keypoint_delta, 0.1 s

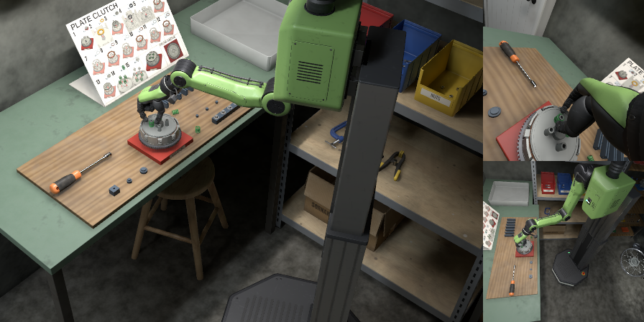R -233 1350 1602, -2 100 0, -95 -2 31, 10, tips 15 29 123, 16 64 125, 6 44 67, -10 41 59. Base. Camera 2317, 3 69 73, 100 -4 0

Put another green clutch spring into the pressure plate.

R501499500503500499495499502t500497501i500500500m500500500r500500500 B500500500
